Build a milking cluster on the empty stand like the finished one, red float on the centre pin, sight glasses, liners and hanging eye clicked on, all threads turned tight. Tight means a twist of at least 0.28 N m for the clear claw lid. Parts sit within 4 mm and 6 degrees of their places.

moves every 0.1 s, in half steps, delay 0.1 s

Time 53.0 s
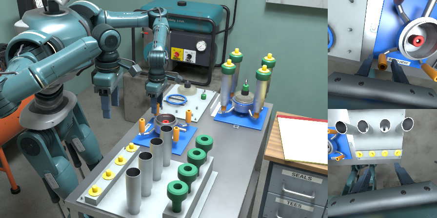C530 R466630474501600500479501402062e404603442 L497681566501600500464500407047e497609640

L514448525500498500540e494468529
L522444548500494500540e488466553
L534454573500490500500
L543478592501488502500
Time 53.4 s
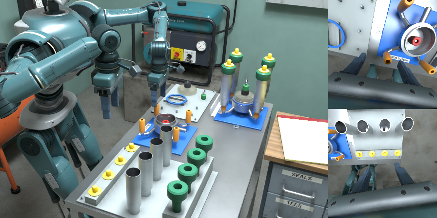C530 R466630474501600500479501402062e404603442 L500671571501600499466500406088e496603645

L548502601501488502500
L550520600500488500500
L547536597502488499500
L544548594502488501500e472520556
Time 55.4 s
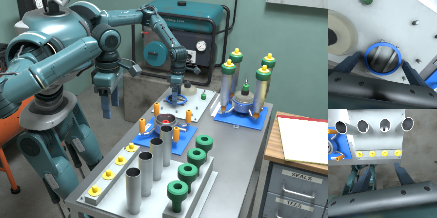C530 R466630474501600500479501402062e404604442 L519693611499600500482500402110e485615673

hold
L500500500500500500460
L500500500500500500460
L500500500500500500460
L500500500500500500460
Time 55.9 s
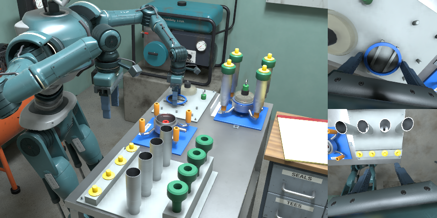C530 R466630474501600500479501402062e404604442 L519693611499600500482500402095e485615673

L500500500500500500490
L500500500500500500490
L499490498500500500490
L499474496
L498452480
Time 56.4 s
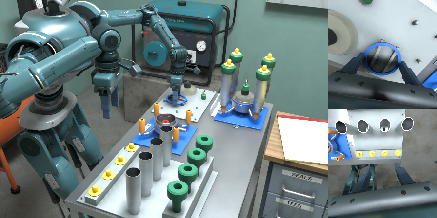C530 R466630474501600500479501402062e404604442 L519692611499600500482500402091e485614673

L494432456
L488426429e522466462
L483434411e531466441
L481450399500498500500e533472428
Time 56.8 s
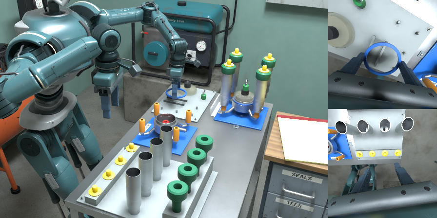C530 R466630474501600500479501402062e404604442 L517680602500600500482500402091e488609669

L480462393
L480470389
L480476389
L480484389
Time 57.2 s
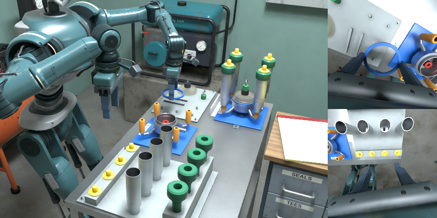C530 R466630474501600500479501402062e404604442 L513671581500600500483500401091e494605652

L478492388499500498500e513492394
L478500388
L479508392
L485518411
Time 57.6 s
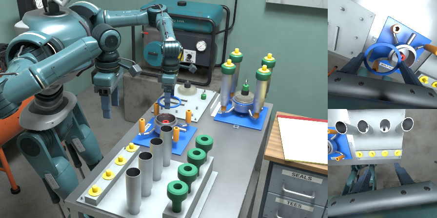C530 R466630474501600500479500402062e404604442 L509669558500600501483501401091e497604631

L490524443
L496522472
hold
hold
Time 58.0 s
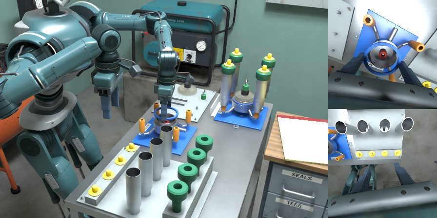C530 R466630474501600500479501402062e404604442 L506673544500600500483500401091e496608618

L500500500
hold
L500504500
L500510500
L499514498
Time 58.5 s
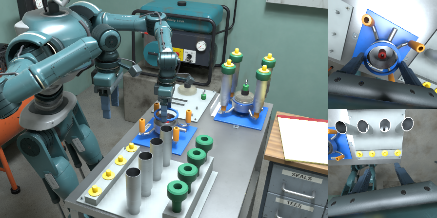C530 R466630474501600500479501402062e404604442 L506673544500600500483500401091e496608618

L499514498
L498514501
L498512501
L500508500
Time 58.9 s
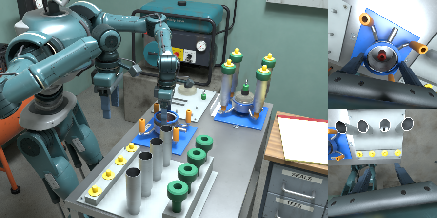C530 R466630474501600500479501402062e404604442 L506677544500600500483500401091e496610617

hold
hold
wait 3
L500504500
L500510500
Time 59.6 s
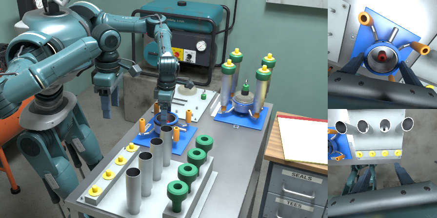C530 R466630474501600500479501402062e404604442 L506678544500600500483500401091e496610617

L500512500
L500512500
hold
hold
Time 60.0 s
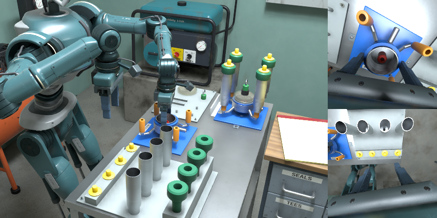C530 R466630474501600500479501402062e404604442 L506680544500600500483500401091e496612617

hold
hold
hold
L500502500500500500519
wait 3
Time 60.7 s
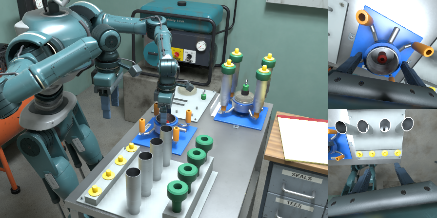C530 R466630474501600500479501402062e404604442 L506680544500600500483500401106e496612617

hold
hold
L501492502
L502478506e501482504
L506462519e502470522
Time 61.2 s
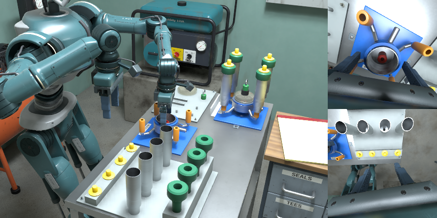C530 R466630474501600500479501402062e404604442 L506679544500600500483500401110e496612617

L512452542
L520454569
L526464588
L528478596
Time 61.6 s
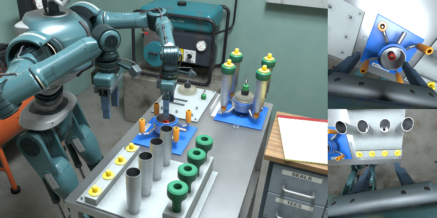C530 R466630474501600500479501402062e404604442 L509670554501600500483500401110e497606626

L527490600e493488592
L528496602
L530502602500498500500
L530506602
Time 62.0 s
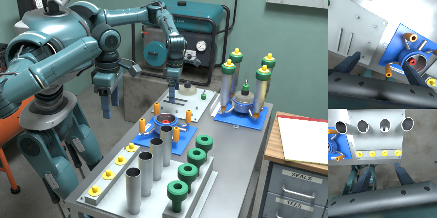C530 R466630474501600500479501402062e404604442 L515668575500600500483500401110e496604645

L529508600
L527510600e470502577
L528512602e469504572
L528514602e467508566
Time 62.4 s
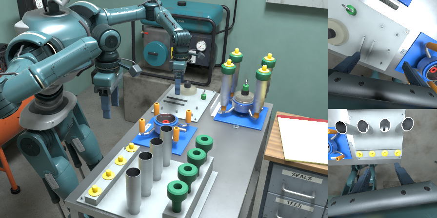C530 R466630474501600500479501402062e404604442 L521670596500600499484499401110e491605662

L529516600e465506560
L529518600
L528516598
L527520599
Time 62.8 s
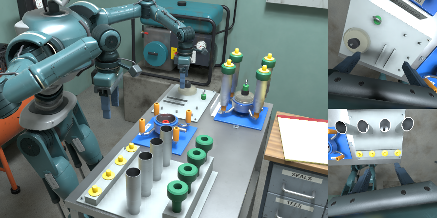C530 R466630474501600500479501402062e404604442 L527673617500600499484499401110e484607676

L528522596
L521522579
L514518554
L508512529
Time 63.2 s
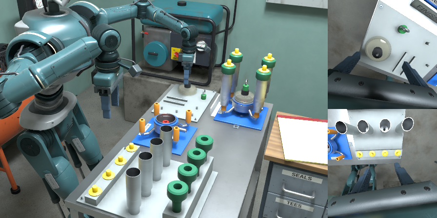C530 R466630474501600500479501402062e404604442 L532677635500600499484499401110e477610684

L503504512
hold
hold
hold
hold
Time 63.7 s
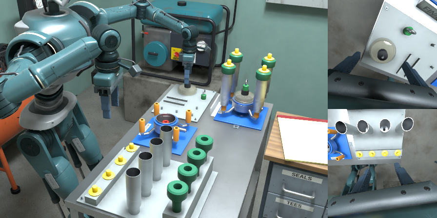C530 R466630474501600500479501402062e404604442 L533678637500600499484499401110e476610685

L502510499501498502460
L502522499501498502460
L502536499500500500460
L500542500502500499460e505506496
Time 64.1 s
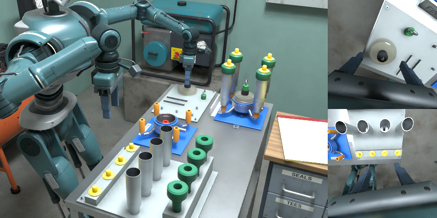C530 R466630474501600500479501402062e404604442 L533681637500600499485499401091e477611684

L500538500502500499465
L500526500
L500516500
hold
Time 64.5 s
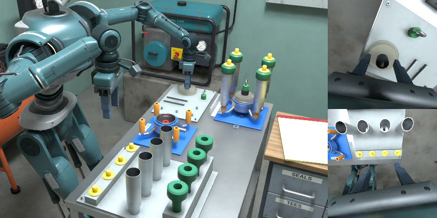C530 R466630474501600500479501402062e404604442 L533688637500600500485500401055e478613683

hold
hold
L500500500500500500474
hold
hold
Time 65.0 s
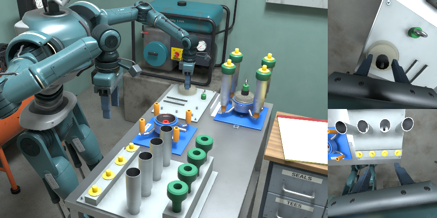C530 R466630474501600500479501402062e404604442 L533688637500600500485500401046e478613683

hold
hold
hold
L499492496500500500494
L498478492
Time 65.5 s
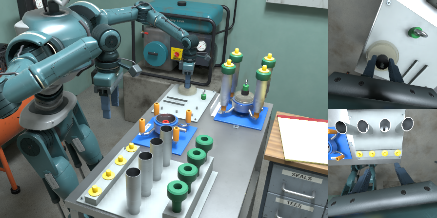C530 R466630474501600500479501402062e404604442 L533688637500600500485500401031e478613683

L493460477500494500500
L487446454498486501500
L481440428498478501500
L477446415500474500500
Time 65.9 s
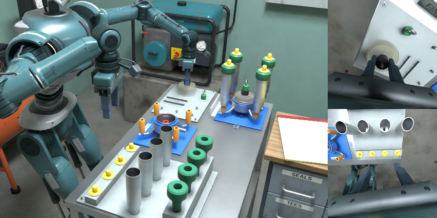C530 R466630474501600500479501402062e404604442 L532681632500600500489500401031e478611683

L475456407500472500500e530478460
L472464404500472500500e532474453
L472470402500470500500
L473474400500470500500
